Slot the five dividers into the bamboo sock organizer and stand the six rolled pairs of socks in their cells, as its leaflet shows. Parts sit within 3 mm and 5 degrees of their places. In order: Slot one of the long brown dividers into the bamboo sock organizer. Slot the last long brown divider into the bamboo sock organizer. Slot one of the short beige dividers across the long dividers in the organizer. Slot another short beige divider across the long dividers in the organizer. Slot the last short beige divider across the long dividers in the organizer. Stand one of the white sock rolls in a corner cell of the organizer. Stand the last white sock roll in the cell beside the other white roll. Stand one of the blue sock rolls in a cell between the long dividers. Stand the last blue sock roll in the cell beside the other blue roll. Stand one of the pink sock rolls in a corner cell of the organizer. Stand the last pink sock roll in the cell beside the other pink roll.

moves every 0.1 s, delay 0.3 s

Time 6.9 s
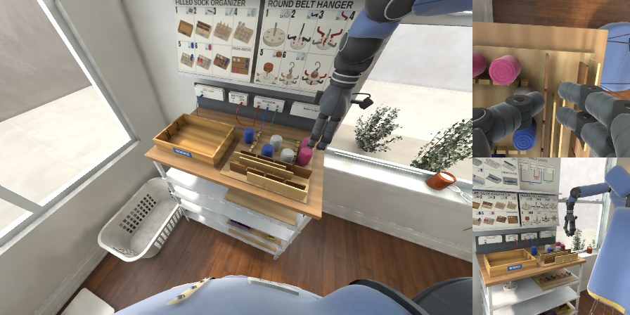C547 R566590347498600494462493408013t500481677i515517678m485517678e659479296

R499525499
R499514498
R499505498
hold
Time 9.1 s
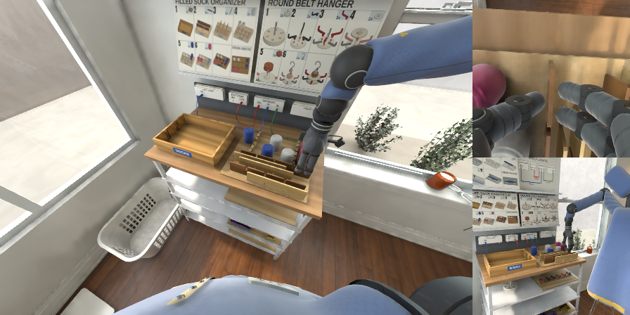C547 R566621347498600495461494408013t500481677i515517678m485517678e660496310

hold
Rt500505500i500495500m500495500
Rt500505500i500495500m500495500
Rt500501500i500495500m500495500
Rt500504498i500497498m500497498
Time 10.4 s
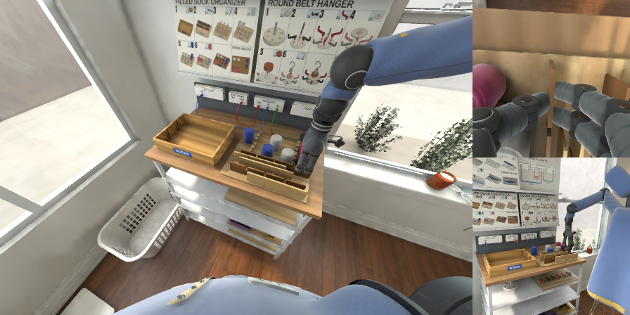C547 R566621347498600495461494408000t500489676i515510678m485510678e660496310

R498469499e503489487
R497468500e501488488
R490471505e494487497
R479476512e484485509
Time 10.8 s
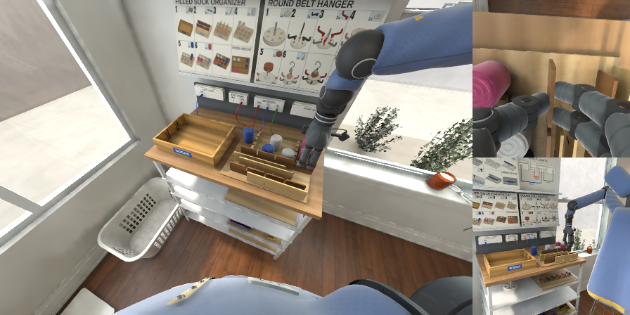C547 R566612347498600495461494408000t500489676i515510677m485510678e660492307

R468483519e474485521
R459488525e467487528
R454492528500500501500e464491531
R454495528e463494532
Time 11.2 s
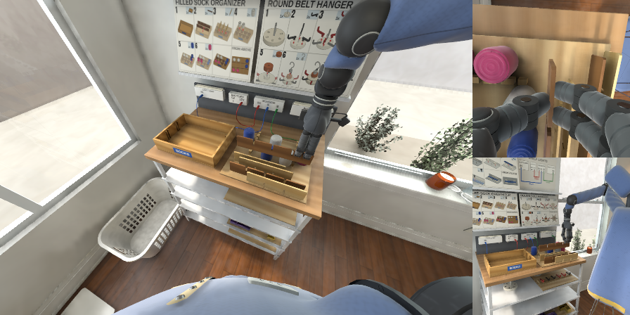C547 R559602351498600495461494408000t500489676i515510677m485510678e656485307

R454496527e463496531
R453498528501499501500e462498530
R453499528e461500529
R454498528e462501527
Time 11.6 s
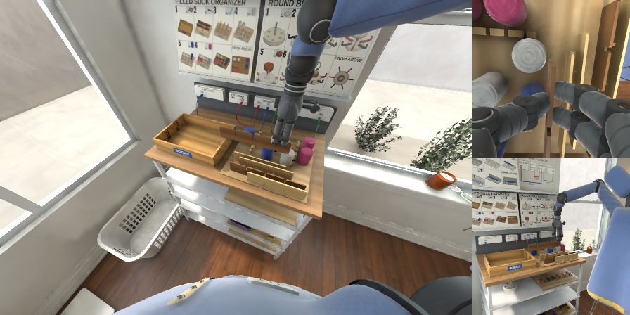C547 R541599362498600494461493408000t500489676i515510677m485510678e639479320

R454498528501500502500e462502525
R453499528e461503523
R454499528e460504522
R454499528502500501500e459505521
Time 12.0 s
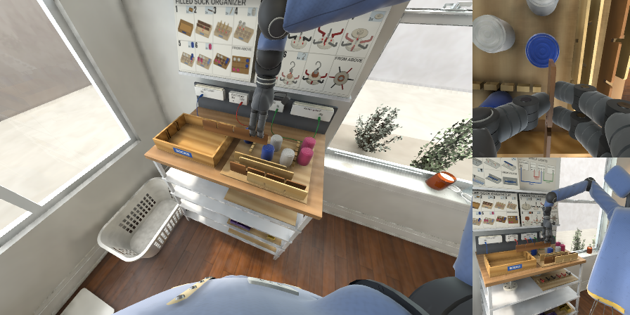C547 R523599373498600494462493408000t500489676i515510677m485510678e619477333

R454500528e458506519
R454502527e457508518
R458503526e460509517
R463505523e465511515
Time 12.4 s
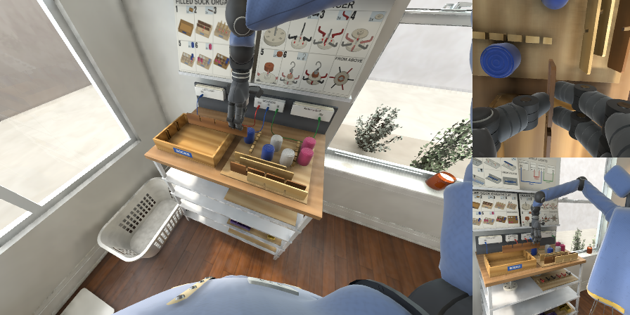C547 R500599388496600494463493408000t500489676i515510677m485510678e600478343

R472508517501500501500e474511512
R484508509
R494506503
R498503500
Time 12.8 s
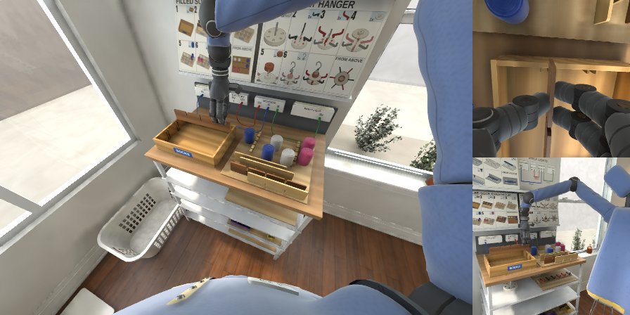C547 R483601398496600494463493407000t500489676i515510677m485510678e581481350

R499499499501500501500
hold
R499499499
R499501500501500501500
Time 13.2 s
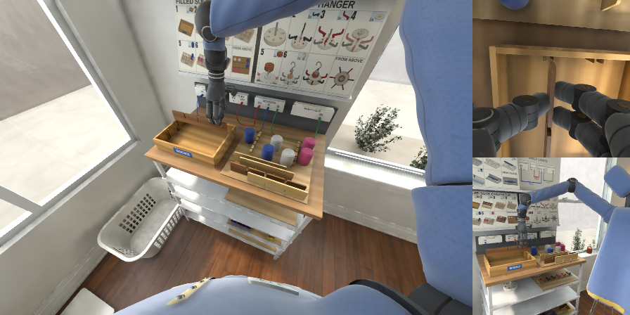C547 R480604400495600495463494407000t500489676i515510677m485510678e576484352

R500504500501500503500
R500506500500500503500
R500507499500500502500
R500506498
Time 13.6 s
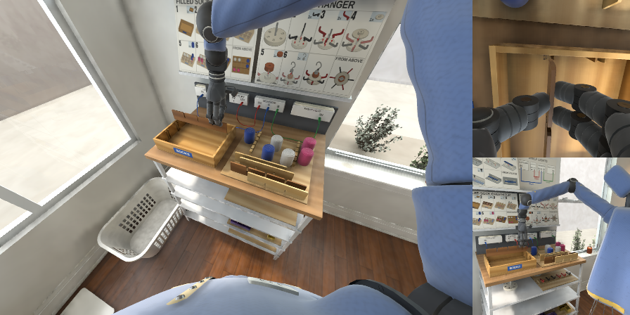C547 R480605400494600496463494407000t500489676i515510677m485510678e578484352

R501504498
R502502498
R501501498500500500500
R499501499499500499500
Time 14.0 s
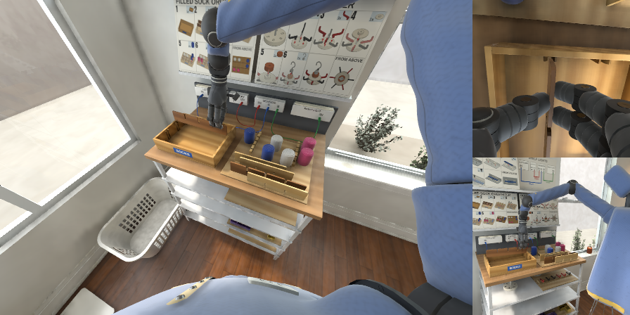C547 R480608400492600496463493407000t500489676i515510677m485510678e580487353

R498503499499500498500
R498506499500500498500
R498508500500500498500
R498512500
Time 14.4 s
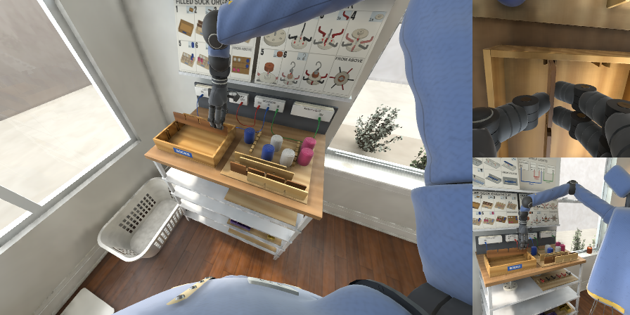C547 R481609400492600495463492407000t500489676i515510677m485510678e580488353

R498516500
R499517499
R499515499e496509505
R499511499
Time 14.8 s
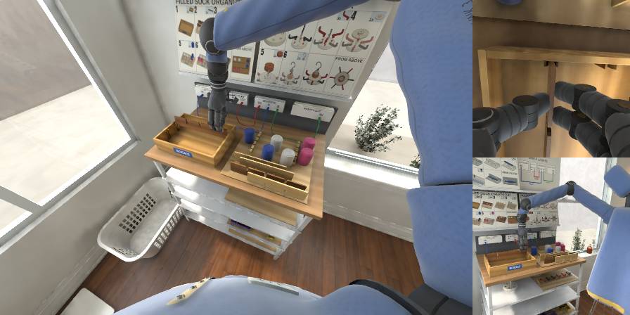C547 R481614400495600494463493407000t500489676i515510677m485510678e577489355

R498508498
R499504499
hold
R499499499
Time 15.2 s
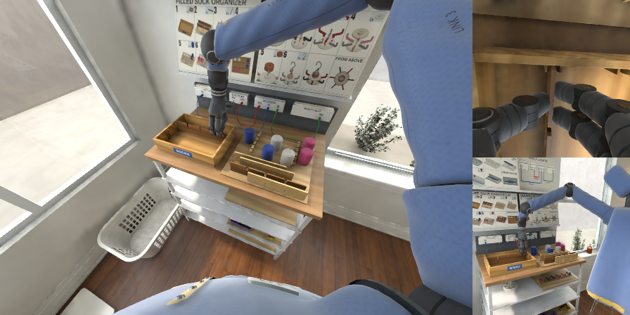C547 R480621400495600494463493407000t500489676i515510677m485510678e576493357

hold
hold
hold
R500500499t500515493i500489496m500488495
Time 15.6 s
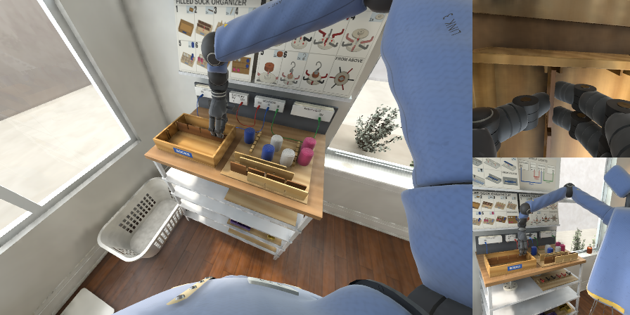C547 R480622400495600494463493407000t500489676i515510677m485510678e576494357

Rt500505498i500496499m500496499
R499500499t500499500i500501500m500501500
Rt500498500i500502500m500502500
Rt500497500i500503500m500503500
Rt500496500i500504500m500504500
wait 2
R499493498t500501500i500499500m500499500
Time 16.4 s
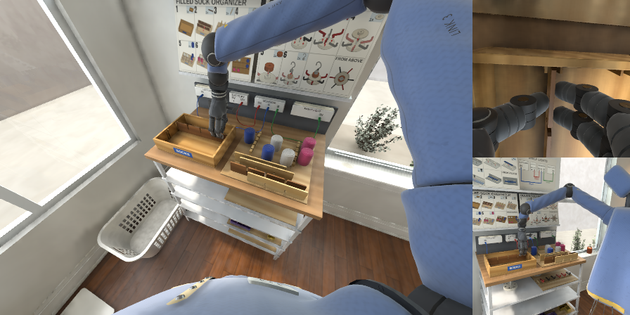C547 R480622400495600494463493407004t500486676i515513678m485513678e576494357

R500487497t500501500i500499500m500499500
R502478493
R505472486500500499500
R511473475
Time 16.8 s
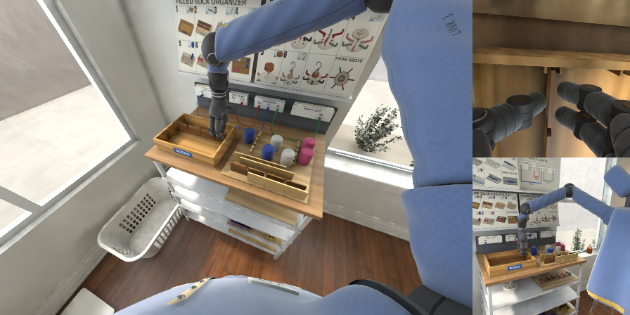C547 R480621400495600494463493407010t500483677i515515678m485516678e577494357

R517480464e524485487
R520489457e528489487
R522495453499500499500e529494489
R522498452e529497490
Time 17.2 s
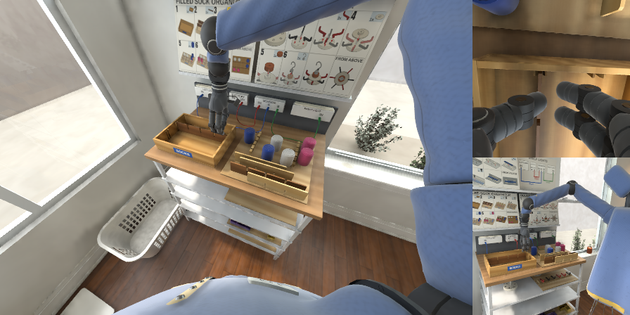C547 R484611394495600495463494408008t500484676i515515678m485515678e582487353

R521500452499501499500e528498490
R521502452e526499490
R522503453499500499500
R519505459
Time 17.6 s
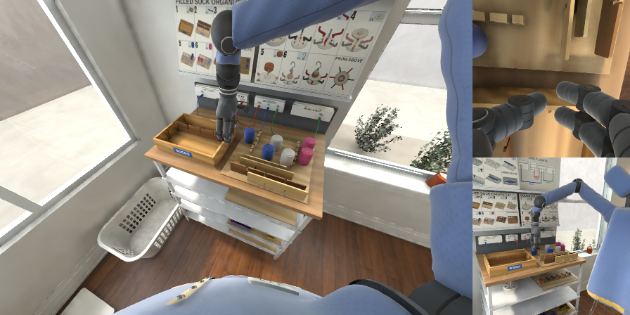C547 R493608375496600495462494408008t500484676i515515678m485515678e595483347

R516508465499500499500
R510509477
R504509488
hold
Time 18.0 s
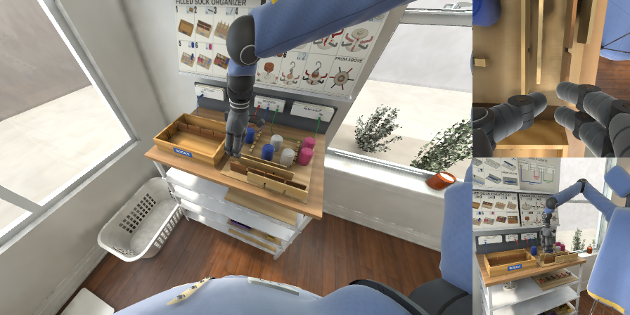C547 R503610356496600496462495408008t500484676i515515678m485515678e606482343

R499501499
hold
hold
R499502499e498500500
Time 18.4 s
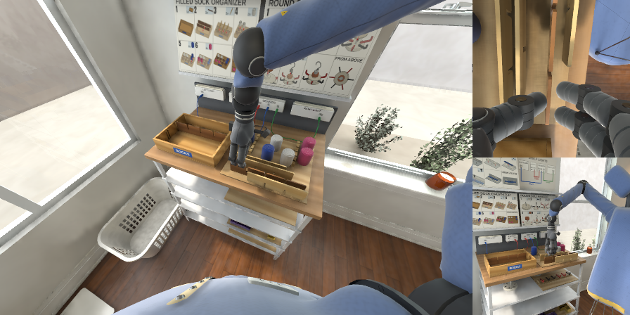C547 R506613349497600495462494408008t500484676i515515678m485515678e608484343

R499507500500500499500
R499511500
R499514499
R499512499
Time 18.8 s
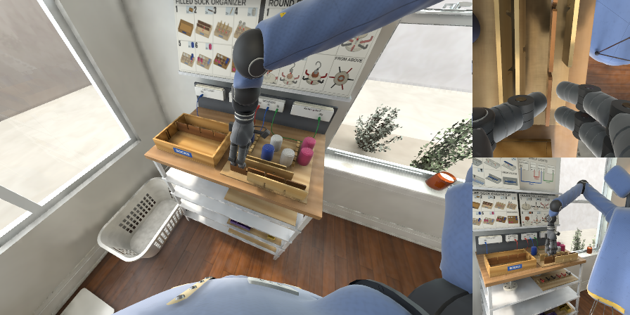C547 R506614349497600495462494408008t500484676i515515678m485515678e608484343

R499508499
R499503499
hold
hold
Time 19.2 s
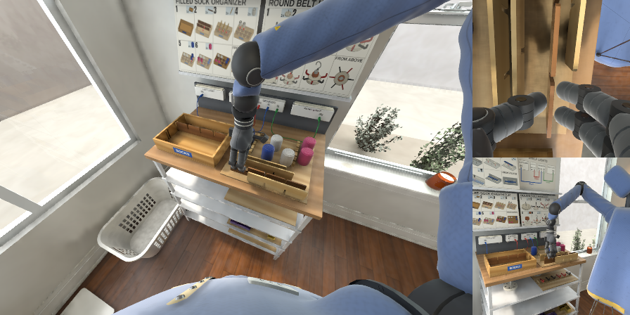C547 R506620350498600494462494408008t500484676i515515678m485515678e606487346

R499499499t500505500i500495500m500495500
hold
Rt500505500i500495500m500495500
Rt500501500i500499500m500499500
Rt500508496i500494497m500494497
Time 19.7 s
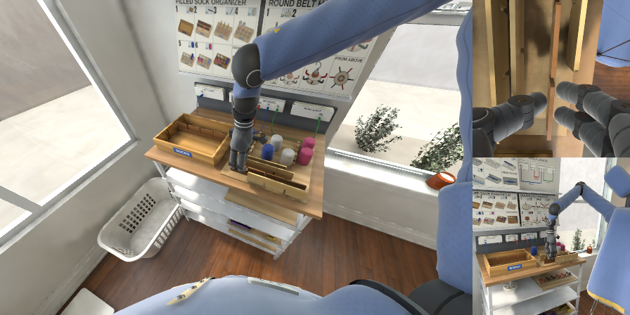C547 R506621350498600495462494408006t500485677i515514678m485514678e606488347

Rt500515492i500488494m500488494
Rt500520490i500485493m500485493
hold
hold
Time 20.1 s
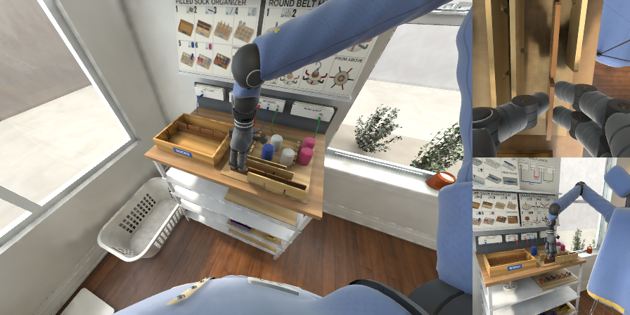C547 R506621350498600495462494408001t500488676i515511678m485511678e606488347

hold
R499496499
R499491499
R499483499
R499475499
R499470499e505483487
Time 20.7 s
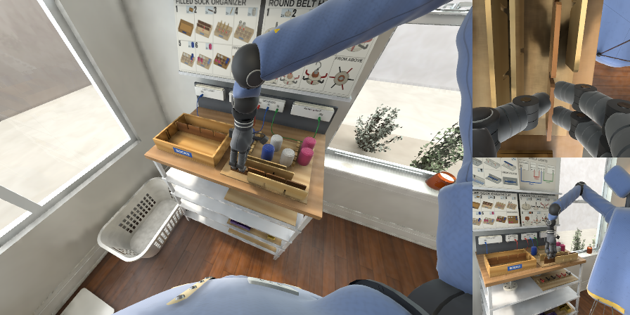C547 R506620350498600495462494408000t500489676i515510678m485510678e606488346

R498469499e504482487
R491471503e497485492
R481476511e486488498
R471483518499500499500e474492505
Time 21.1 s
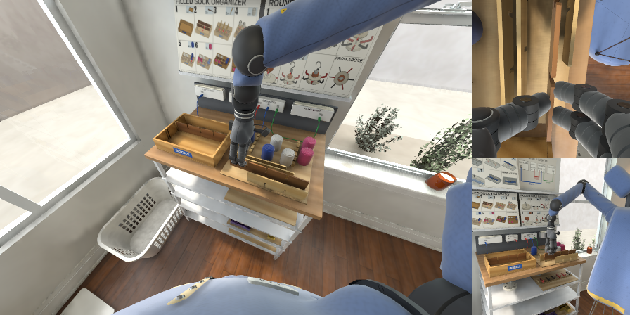C547 R506611350498600495462494408000t500489676i515510678m485510678e608482342

R461487524e463496511
R456491527e457498513
R456495527
R456497526
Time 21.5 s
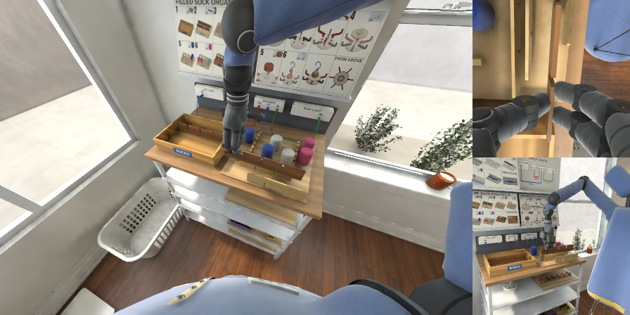C547 R499601354498600494462494408000t500489676i515510678m485510678e602476341

R456498527501499499500
R456499527e451503510
R455499527e452504508
R455499528e452507507
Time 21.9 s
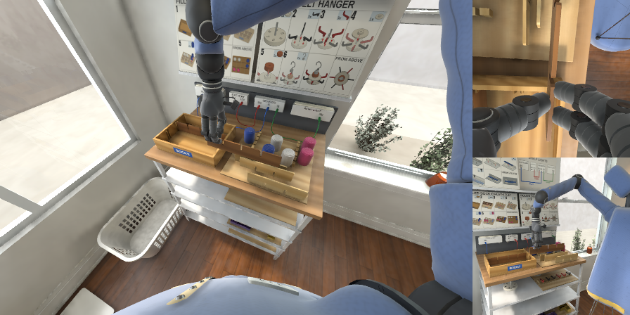C547 R480598366498600493462493408000t500489676i515510678m485510678e583476346

R456499528501500500500e451509505
R455499528e449510504
R455500528501500500500e448510502
R456501527
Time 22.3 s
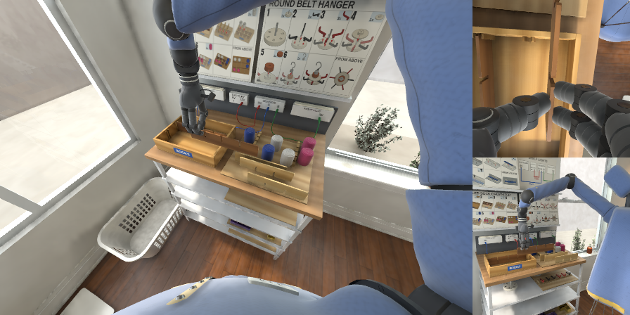C547 R461598379500600493462494408000t500489676i515510678m485510678e561477349

R456502527501500499500
R459504526
R464507522
R474509516
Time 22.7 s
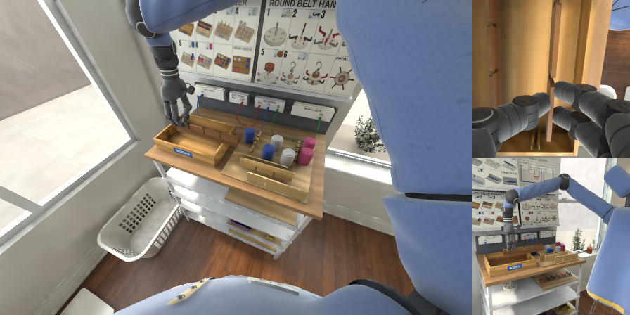C547 R441599391500600493463494408000t500489676i515510678m485510678e538481350

R486509509
R495507503
hold
R500499499
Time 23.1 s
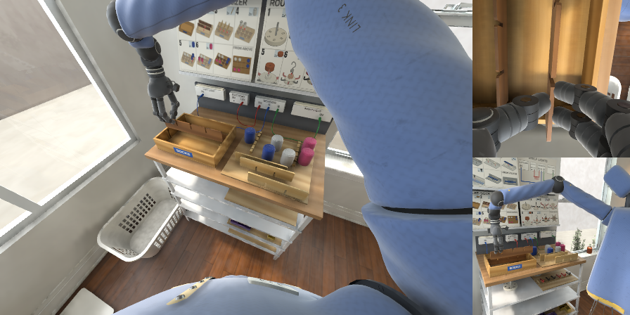C547 R426602401501600493463494407000t500489676i515510678m485510678e518488348

hold
R500499499
hold
hold
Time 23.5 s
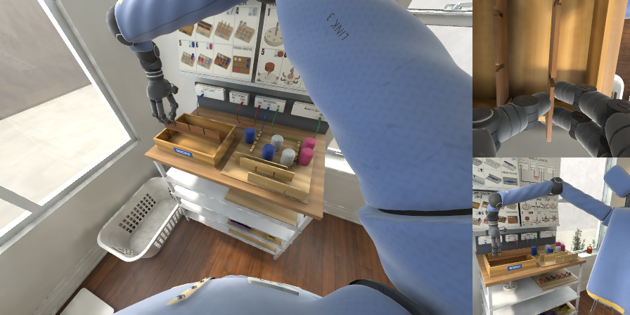C547 R424604402501600494462495407000t500489676i515510678m485510678e516490349

R502499498
hold
R501499499
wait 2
R500501499498499499500
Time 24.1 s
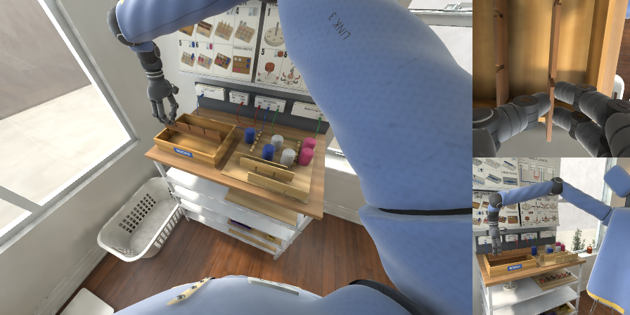C547 R425604402501600494463495407000t500489676i515510678m485510678e517490349

R499504500497499498500
R498506500497500498500
R499506500
R499505499
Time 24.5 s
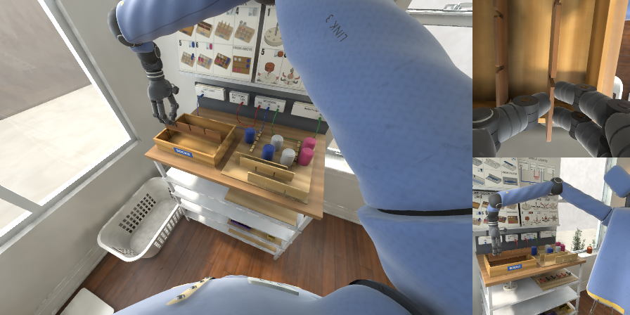C547 R425605402502600492463493407000t500489676i515510678m485510678e516491349

R498503500
R497502500
R498501499501500501500
R500502498501500502500
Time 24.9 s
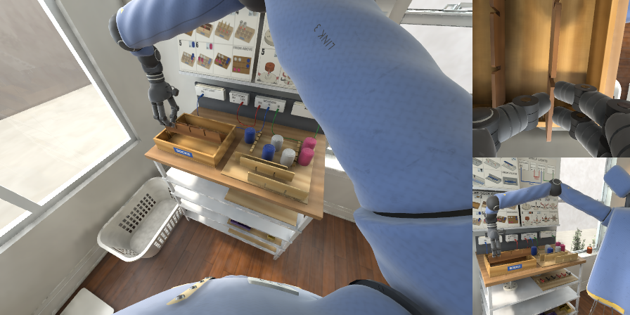C547 R424608402503599490463492407000t500489676i515510678m485510678e513493349

R502504498501500502500
R502508499501500502500
R501511499
R501514499e502510505
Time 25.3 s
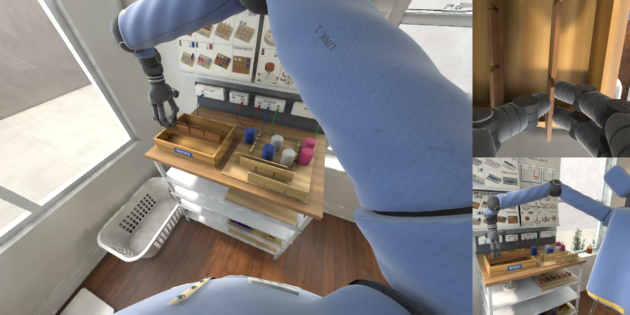C547 R424609403501600491463492407000t500489676i515510678m485510678e514494350

R500516498t500518491i500485493e500510504
R500516498e499511504
R500514499
R500510499
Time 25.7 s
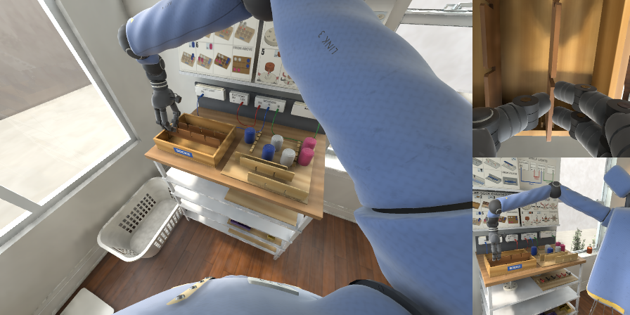C547 R424615402500600492463492407000t500489676i515510678m485510678e517497352

R500506499
hold
hold
hold
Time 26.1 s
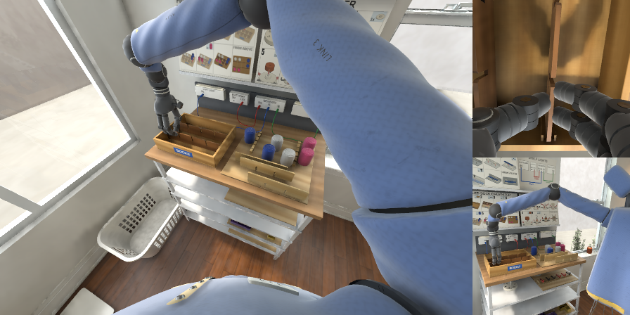C547 R424621402500600492463492407000t500489676i515510678m485510678e517500353

R500500499
Rt500514494i500488495m500489496
Rt500505498i500496498m500496498
R500501499t500499500i500501500m500501500
Rt500498500i500502500m500502500
Rt500497500i500503500m500503500
Rt500496500i500504500m500503500
Ri500503500m500503500
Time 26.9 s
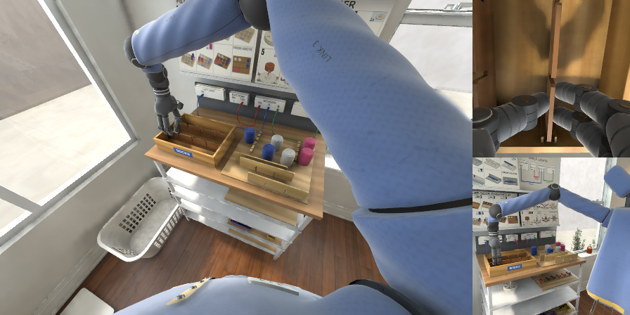C547 R424621403500600492463492407002t500487676i515512678m485512678e517501354

Ri500502500
Rt500499500m500502500
Rt500499500i500501500
R500498498
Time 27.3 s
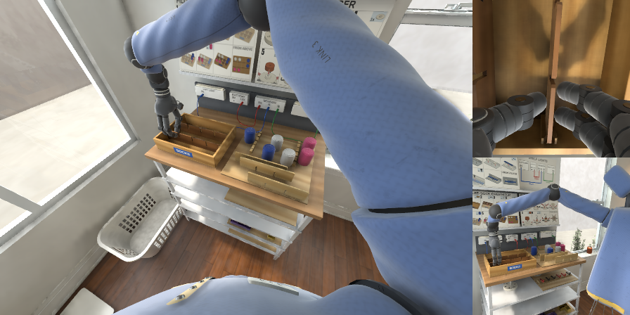C547 R424622402500600492463492407010t500483676i515516678m485515678e517501354

hold
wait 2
R500494499
R502487498
R510478493
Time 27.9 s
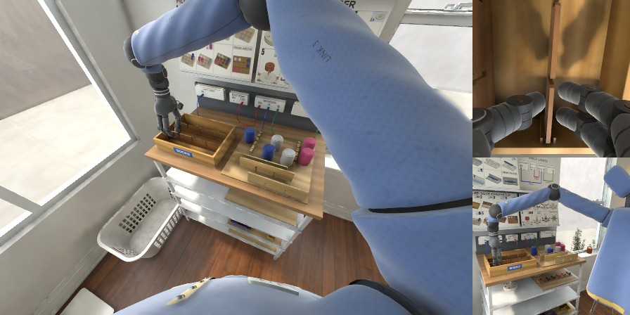C547 R424621402500600492463492407012t500482676i515517678m485517678e517501354

R519473487
R531475480500500501500
R540482473500500501500e550479502
R544488471
